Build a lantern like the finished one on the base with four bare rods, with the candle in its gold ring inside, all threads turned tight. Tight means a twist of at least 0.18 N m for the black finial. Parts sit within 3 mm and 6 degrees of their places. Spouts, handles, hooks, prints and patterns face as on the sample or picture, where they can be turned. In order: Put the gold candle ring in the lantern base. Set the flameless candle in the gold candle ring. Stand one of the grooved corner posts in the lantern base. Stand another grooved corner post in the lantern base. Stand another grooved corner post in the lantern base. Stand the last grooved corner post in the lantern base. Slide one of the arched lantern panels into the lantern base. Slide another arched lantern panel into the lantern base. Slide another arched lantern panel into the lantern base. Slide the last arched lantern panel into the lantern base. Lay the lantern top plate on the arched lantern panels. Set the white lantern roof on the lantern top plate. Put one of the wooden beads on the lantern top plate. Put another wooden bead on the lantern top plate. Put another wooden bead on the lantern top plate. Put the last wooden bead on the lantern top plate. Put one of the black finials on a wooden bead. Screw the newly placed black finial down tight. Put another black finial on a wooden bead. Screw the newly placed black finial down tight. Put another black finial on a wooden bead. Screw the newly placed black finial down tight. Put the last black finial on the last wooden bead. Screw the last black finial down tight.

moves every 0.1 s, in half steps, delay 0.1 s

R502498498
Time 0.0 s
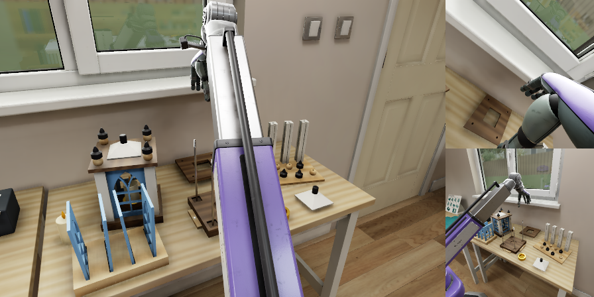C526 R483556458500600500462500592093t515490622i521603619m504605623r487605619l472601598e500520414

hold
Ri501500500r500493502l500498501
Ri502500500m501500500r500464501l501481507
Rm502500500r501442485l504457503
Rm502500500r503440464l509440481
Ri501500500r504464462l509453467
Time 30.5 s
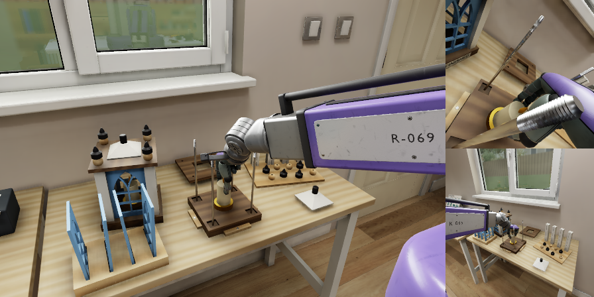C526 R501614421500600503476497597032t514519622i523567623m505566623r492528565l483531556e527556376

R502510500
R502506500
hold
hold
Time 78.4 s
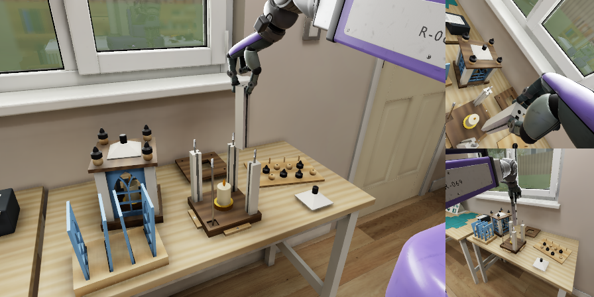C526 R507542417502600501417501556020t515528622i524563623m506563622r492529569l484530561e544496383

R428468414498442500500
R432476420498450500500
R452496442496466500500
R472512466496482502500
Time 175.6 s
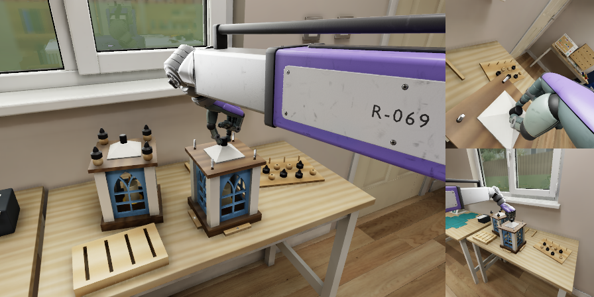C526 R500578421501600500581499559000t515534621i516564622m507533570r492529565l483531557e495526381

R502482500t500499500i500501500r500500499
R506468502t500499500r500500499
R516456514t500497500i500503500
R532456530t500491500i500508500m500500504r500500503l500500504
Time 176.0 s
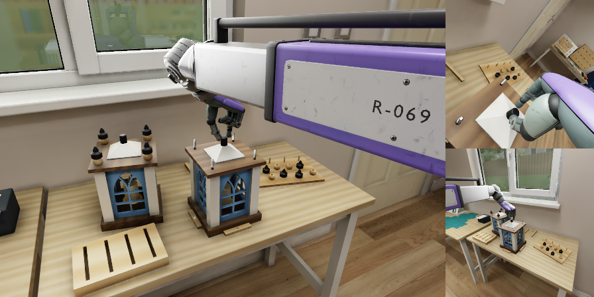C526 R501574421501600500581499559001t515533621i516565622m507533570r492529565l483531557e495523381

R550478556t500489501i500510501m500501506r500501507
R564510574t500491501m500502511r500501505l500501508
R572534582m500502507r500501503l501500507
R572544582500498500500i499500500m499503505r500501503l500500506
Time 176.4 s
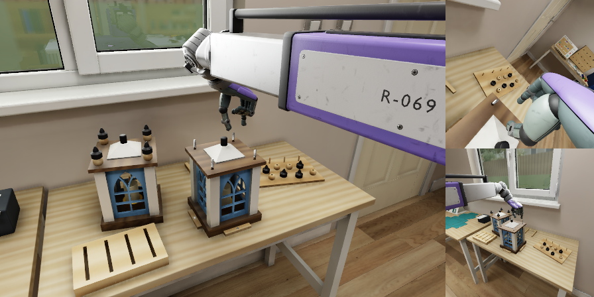C526 R512573435501600500581500559019t515521622i516575623m507534580r492530572l482531564e504521394

R570552580502494500500t500499500m499501503r500501503l500501506
R570556578502490500500t500499500m500501503r499501503
R568560574502484500500r499501503
R568562574502476500500m500501502r500500502l500501502
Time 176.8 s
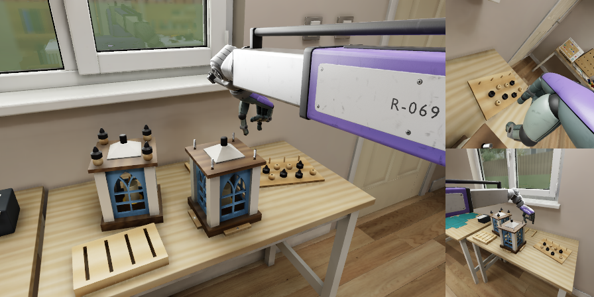C526 R526584451501600499577500564020t515520622i515575623m507536584r491531577l482532569e516531407

R564564572502470500500m500500502
R562568570502466500500
R560572568502464502500m500500502
R560576566502464502500
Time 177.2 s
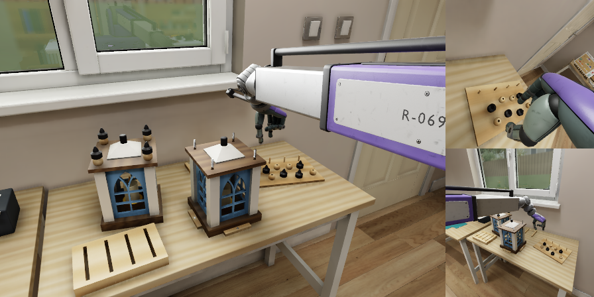C526 R536595463501600500564500577020t515520622i515575623m507536585r492531578l482532570e527539415

R556580562502464502500
R550586558500466500500
R544588548502470500500
R536586538502474500500
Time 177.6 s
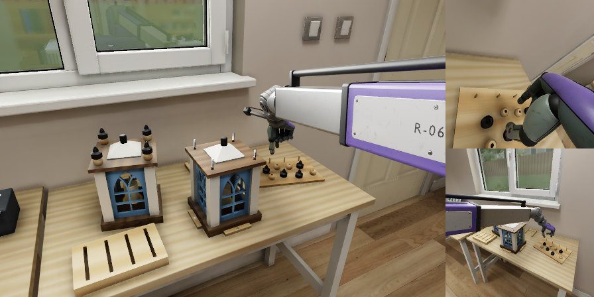C526 R548614477500600499542501591020t515520622i515575623m506536587r492531578l482532570e544557426

R522570522502482502500
R510550510500488502500
R504526502
hold
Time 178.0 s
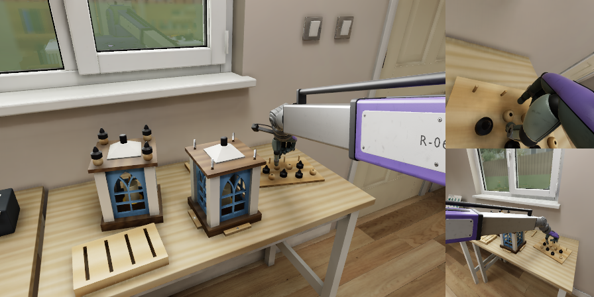C526 R551625480500600499533501594020t515520622i515575623m506536587r492531578l482532570e549567429

R500500498502500500500
hold
hold
R500512498t500504500i500495500
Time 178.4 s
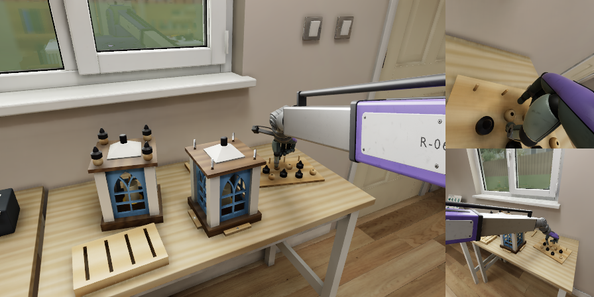C526 R551625480500600500533500594020t515520622i515575623m506536587r492531578l482532570e549567429

R500526500t500505500i500494500
R502528500t500505500i501493500
R502518500t500505500i501493499
R502508498t500504500i501494499
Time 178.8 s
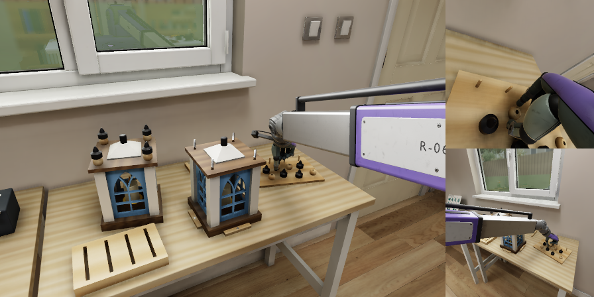C526 R551630480500600500533500594011t515526622i516566623m506536587r492531578l482532570e549572429

Rt500505500
Rt500505499i500501500
Rt500503499i500503501
Rt500506498i500497500m500499498r500500497l501500498
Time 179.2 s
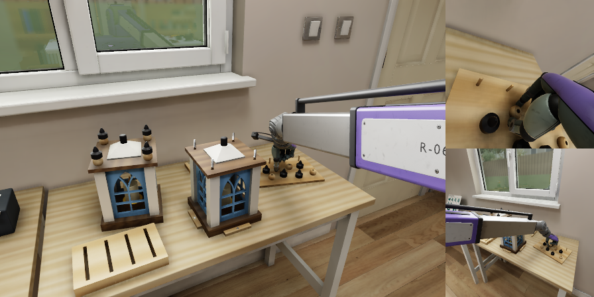C526 R551631480500600500533500594007t515530622i516566623m506536587r492531578l482532570e549572429

Rt500508497i501490498m500498496r500499496l502499496
Rt501509497m500498496r500499496
Rt501512497i501489498m500498496r500499496l502499496
Ri501490498m500498496r500499496l501499496
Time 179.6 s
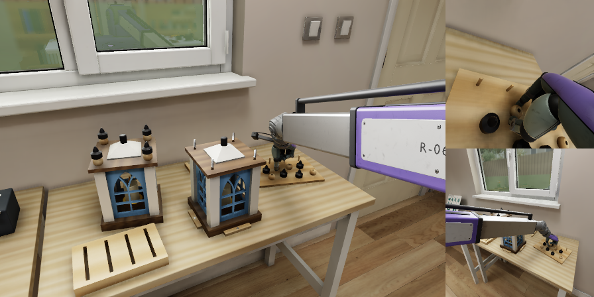C526 R551631480500600500533500594003t515532621i515565622m507534582r492530574l483531566e549572429

Rm500499496r500499496l501499496
Rm500499496r500499496l501500496
R500498498m500499496r500499496l501500497
Rt501512496m500499496r500499496l501500497
Rm500499496r500499496
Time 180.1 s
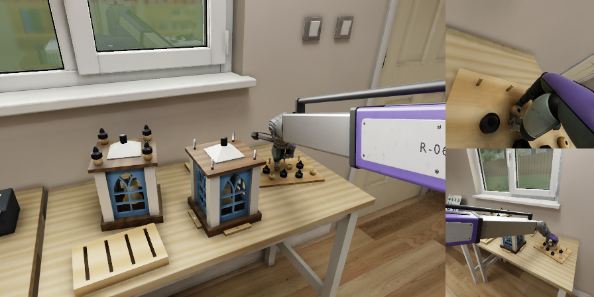C526 R551631480500600500533500594002t515532622i515564623m507532577r492529569l484530560e549572429

R500498498
Rm500500497r500500497l500501499
hold
R500488498m500500497l500501499
R500472500m500500497r499501498
R490452498
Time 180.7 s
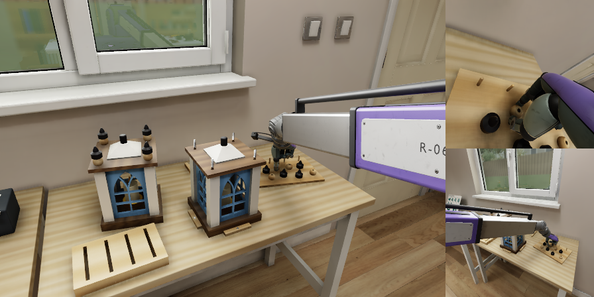C526 R550630480500600500533500594002t515532622i515564623m507532571r492528565l483531557e549571429

R472436496
R446426490
R422422484
R410424476502500498500
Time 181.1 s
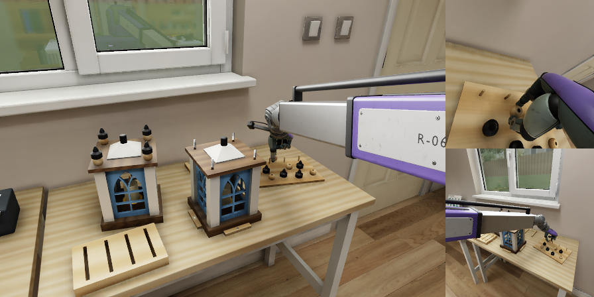C526 R545620479500600500533500594002t515532622i515564623m507532570r492529564l483531556e544562428

R404424470
R406428464502500500500
R408428458
R412434450502500500500
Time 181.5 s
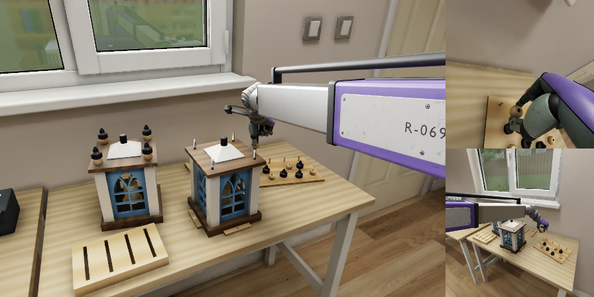C526 R524603473501600502533498594002t515532622i515564623m507532570r492529564l483531556e524547420

R414434444
R416436436
R420438430502500500500
R424442422
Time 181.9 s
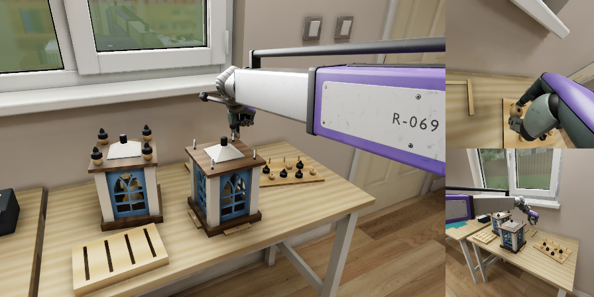C526 R507591462501600503533497594002t515532622i515564623m507532570r492529564l483531556e510536409

R428442418
R430446414
R434448410500500500500
R438456406
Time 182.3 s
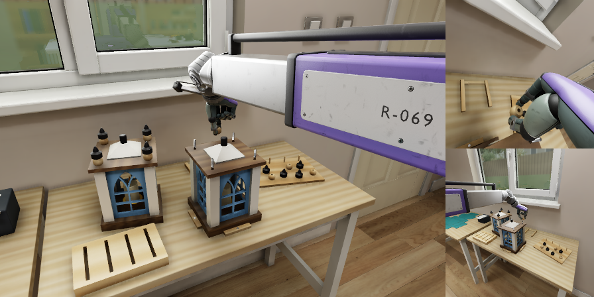C526 R492580446501600504533496594002t515532622i515564623m507532570r492529564l483531556e498527393

R442462408502498500500
R454478426
R470502450500500500500
R488514476
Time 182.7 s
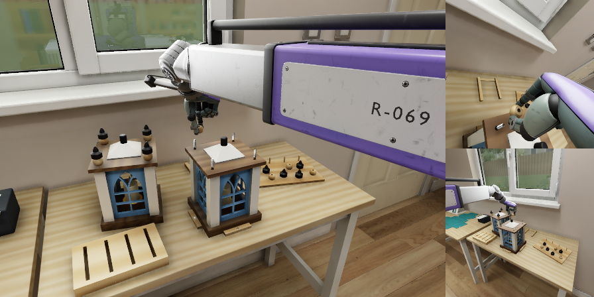C526 R482574430502600506533494594002t515532622i515564623m507532570r492529564l483531556e490524379

R498512490
hold
hold
hold
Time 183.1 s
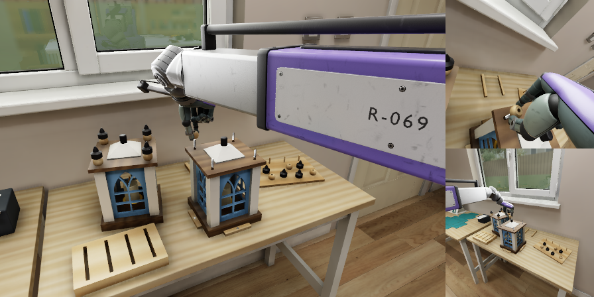C526 R480576427502600505533495594002t515532622i515564623m507532570r492529564l483531556e490526378

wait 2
R504496500
hold
R504498500
Rt500512496r500500498
hold
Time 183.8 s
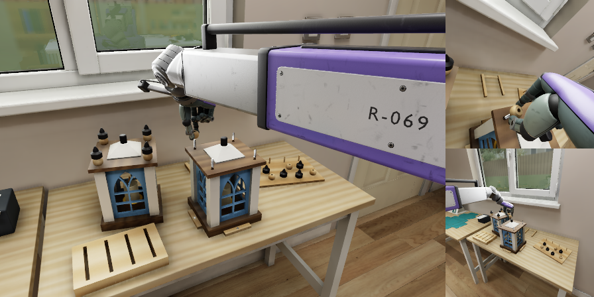C526 R481576428502600505533495594002t515532622i515564623m507532570r492529564l483531556e490525378

hold
Rl501500502
hold
hold
Rl501500502
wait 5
R502502500
R502508500
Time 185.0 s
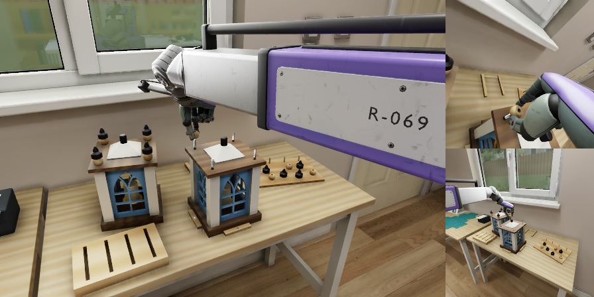C526 R481576428502600505533495594002t515532622i515564623m507532570r492529564l483531557e490526378

R502510500
R502508500
R504504500
hold
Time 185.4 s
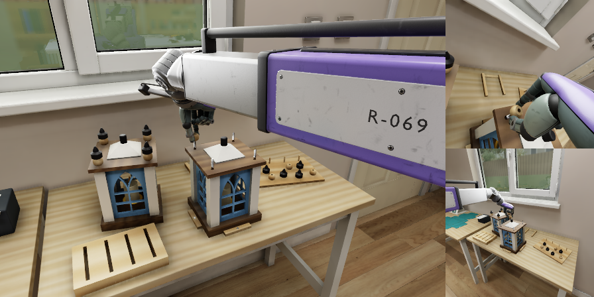C526 R481578428502600505533495594002t515532622i515564623m507532570r492529564l483531557e490527378

hold
hold
R502508498
R502516498
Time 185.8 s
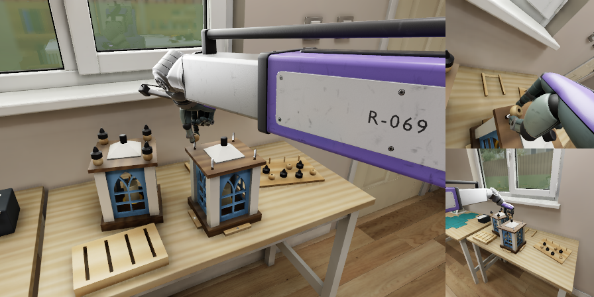C526 R481579428502600505533495594002t515532622i515564623m507532570r492529564l483531557e490528378

R502524500
R502524500
R502520500
R502514498
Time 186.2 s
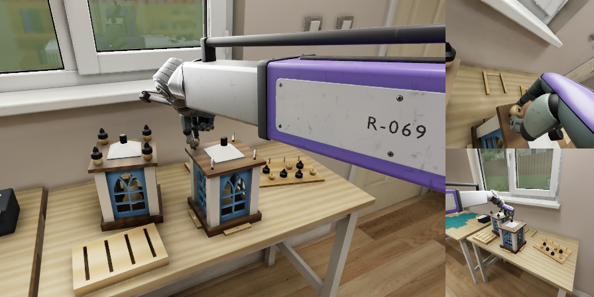C526 R481583428502600505533495594002t515532622i515564623m507532570r492529564l483531557e490531378

hold
R504502500
R504500500
hold
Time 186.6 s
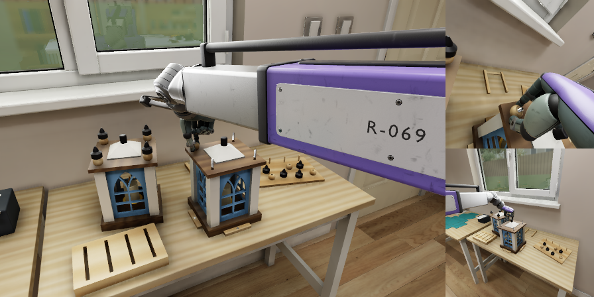C526 R481585428502600505533495594001t515532622i515564623m507532570r492529564l483531557e490533378

hold
Rt500506498i501495499r500500499l500500501
R502498500t500499500i500499500r500500499l500500499
Ri500501500r500500499l501500500
R502494500t500499500r499500500l501500500
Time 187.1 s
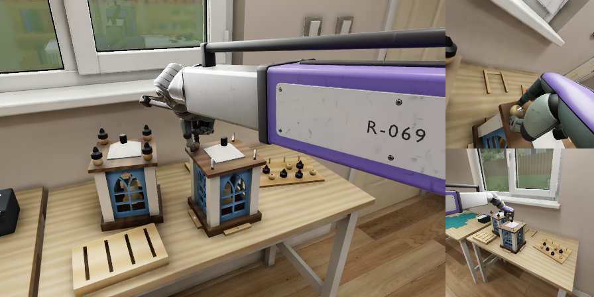C526 R481585428502600505533495594003t515531622i515566623m507532570r492529564l483531556e490533378

R502482498t500499500r499500500l500500501
R504466500t500499500i500501500r500501500
R514448512t500495500i499505500m500500501r500500501l500500501
R526442530t500492500i499508500m500500503r500500505l500500505
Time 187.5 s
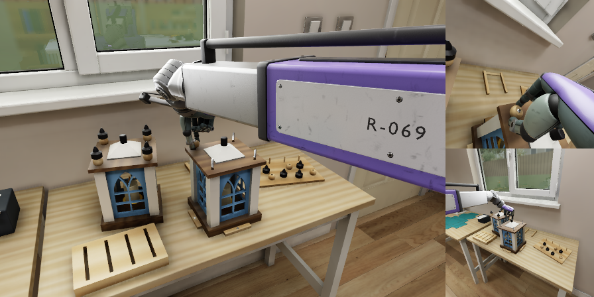C526 R481582428502600505533495594005t515530622i515566623m507532570r492529564l482531557e490530378

R546466558t500492500i500507500m500502510r500499506l500500509
R564494580m500501507r499502508l500500506
R576518590m500503510r499502506l500501507
R580528590m499502507r499502505l500501506
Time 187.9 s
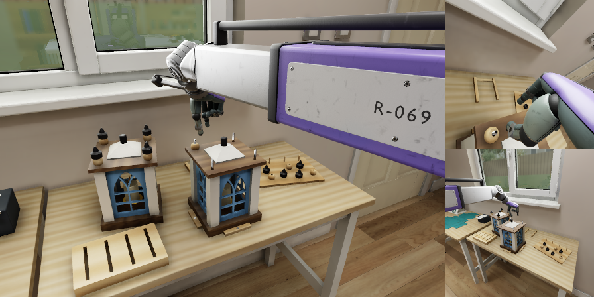C526 R490576440502600504533495594018t515521622i515574623m507533578r492529573l482531564e499526392

R582534584m499502507r500501503l500501505
R586538582502498500500m500501503r500501502
R586544574500492500500m500501502l500501502
R588546568500486500500
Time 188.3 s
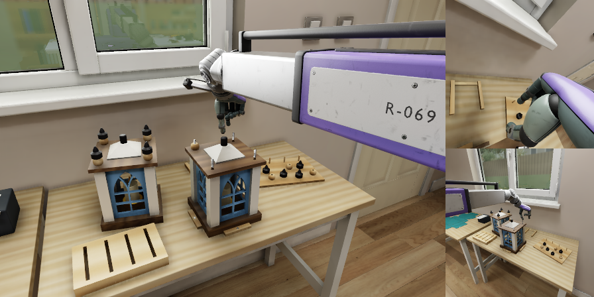C526 R506583457502600504532496595020t515520622i515575623m506536585r491531578l482532569e513533407

R592548564500480502500m500501501
R594550558500476502500
R596554550498474500500
R596558544498472500500
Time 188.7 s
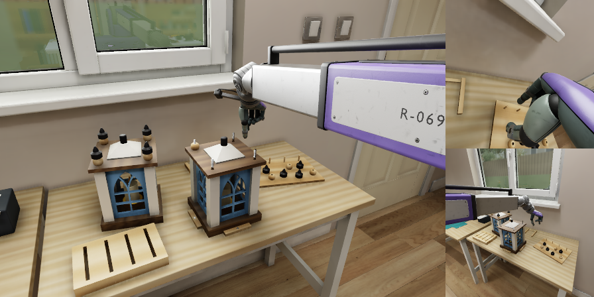C526 R524594470500600503518497598020t515520622i515575623m506536587r491532578l482532570e533541418

R598560538498472500500
R600562532500472500500
R598566526500474500500
R596568520498474500500
